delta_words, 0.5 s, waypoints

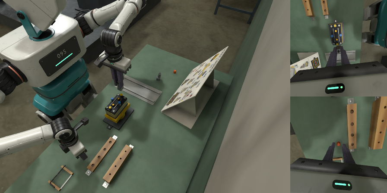R -289 835 295, 0 100 0, 70 0 -72, 32. L -122 659 577, 0 100 1, -88 -1 47, 15. Base. Camera 882, 0 80 60, 100 -1 0

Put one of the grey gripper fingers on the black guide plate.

R tipaway 0 L left 13 down 25 near 33 tipnear 1 cw 2 close 7 B500500500
